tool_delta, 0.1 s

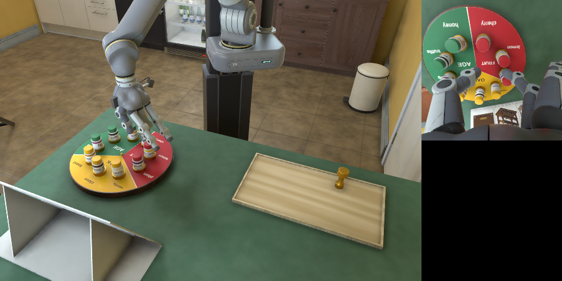R -245 646 900, 3 100 -3, 78 -4 -62, 46, tips 0 -35 176, 30 120 161, 0 33 178, -30 123 158. Base. Camera 769, 0 60 80, 100 1 0

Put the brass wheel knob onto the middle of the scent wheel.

R524550502500501500500t500500500i500506495m500500500r500501500 B500500500
